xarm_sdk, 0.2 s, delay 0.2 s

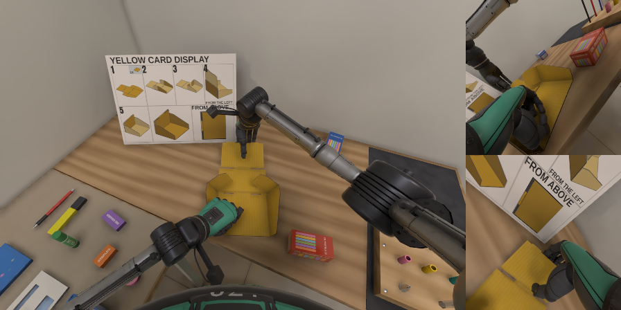R 546 -32 45, -33 -3 -94, 94 6 -33, 50, tips 15 15 124, 21 80 126, 4 80 125, -12 78 122, -28 81 109. L 309 3 2, 19 -20 -96, -69 67 -28, 0, tips 17 -39 106, 19 -56 108, 7 -43 74, -9 -40 66, -22 -39 60. Base. Head 0 49. Camera 92 0 575, 63 0 -78, 0 -100 0
right.set_servo_cartesian([546.3, -32.2, 45.5, -160.5, 0.5, 93.8])
right.set_gripper_position(443)
right.move_thumb(15.1, 14.9, 124.3)
right.move_index(20.8, 80.0, 125.6)
right.move_middle(4.0, 80.0, 125.4)
right.move_ring(-12.0, 78.3, 121.9)
right.move_little(-27.6, 81.4, 109.2)
left.set_servo_cartesian([309.3, 3.4, 1.5, -164.0, -0.4, -134.0])
left.set_gripper_position(0)
left.move_thumb(17.5, -39.1, 105.7)
left.move_index(19.0, -55.5, 108.2)
left.move_middle(6.6, -43.4, 74.3)
left.move_ring(-9.5, -40.0, 66.2)
left.move_little(-21.5, -38.9, 60.0)
base.move(0.0, 0.0, 0.0)
head.move(0.0, 48.8)

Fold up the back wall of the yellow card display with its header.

right.set_servo_cartesian([515.8, -30.1, 59.7, -165.8, 0.7, 90.2])
right.set_gripper_position(182)
right.move_thumb(16.2, 34.9, 121.3)
right.move_index(20.7, 67.4, 124.0)
right.move_middle(4.0, 72.3, 124.5)
right.move_ring(-12.0, 72.0, 121.9)
right.move_little(-27.7, 78.9, 109.2)
left.set_servo_cartesian([309.8, 4.1, -10.4, -163.5, -0.5, -134.0])
left.set_gripper_position(3)
left.move_thumb(18.4, -36.4, 107.8)
left.move_index(18.8, -54.9, 107.6)
left.move_middle(6.5, -44.1, 73.9)
left.move_ring(-9.5, -40.0, 65.4)
left.move_little(-21.3, -38.9, 59.7)
